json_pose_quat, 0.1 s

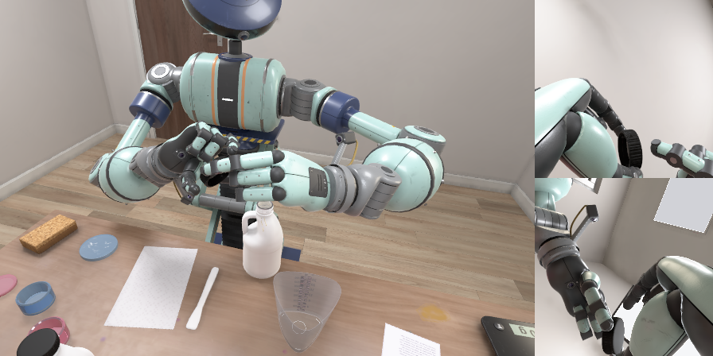R 613 159 1137, 83 53 16, -48 56 67, 38, tips 15 10 124, 15 83 125, 6 44 74, -10 40 66. L 640 181 1149, 8 -98 -18, -77 6 -63, 23, tips 14 -21 124, 15 -73 125, 7 -44 63, -10 -43 56. Camera 943 304 1348, -83 -17 -53, -23 97 5
{"right": {"position": [0.613, 0.159, 1.137], "rotation": [0.603, 0.060, 0.646, 0.464], "gripper": 0.038, "thumb": [0.015, 0.010, 0.124], "index": [0.015, 0.083, 0.125], "middle": [0.006, 0.044, 0.074], "ring": [-0.010, 0.040, 0.066]}, "left": {"position": [0.640, 0.181, 1.149], "rotation": [0.246, 0.351, -0.684, 0.590], "gripper": 0.023, "thumb": [0.014, -0.021, 0.124], "index": [0.015, -0.073, 0.125], "middle": [0.007, -0.044, 0.063], "ring": [-0.010, -0.043, 0.056]}}

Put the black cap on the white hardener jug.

{"right": {"position": [0.626, 0.167, 1.144], "rotation": [0.602, 0.061, 0.646, 0.465], "gripper": 0.039, "index": [0.015, 0.084, 0.125], "middle": [0.007, 0.044, 0.074], "ring": [-0.010, 0.040, 0.067]}, "left": {"position": [0.640, 0.182, 1.148], "gripper": 0.008, "thumb": [0.015, -0.029, 0.123], "index": [0.016, -0.065, 0.124], "ring": [-0.010, -0.043, 0.057]}}
